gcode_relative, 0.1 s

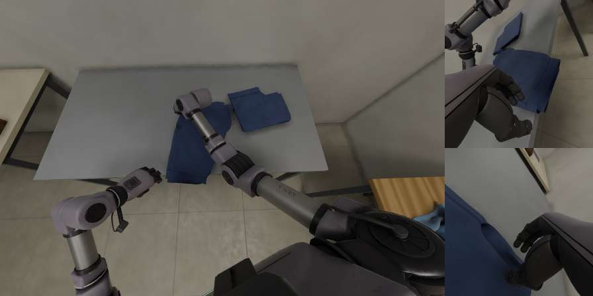R 705 -43 65, 27 -13 -95, 56 83 5, 40, tips 15 19 124, 23 74 125, 5 74 125, -13 74 121, -34 75 109. L 396 194 132, 16 6 -99, -37 93 0, 35, tips 15 -22 124, 23 -72 125, 5 -72 125, -13 -72 121, -33 -73 109. Base. Head -25 69. Camera 211 -24 726, 33 -15 -93, -42 -91 0

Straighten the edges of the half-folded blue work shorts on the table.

T1 G91 G1 X-0.6 Y1.6 Z-8.1 A0.4 B-0.2 C-0.4 S39.7
T2 G91 G1 X0.0 Y0.0 Z0.0 A0.0 B0.0 C0.0 S34.7
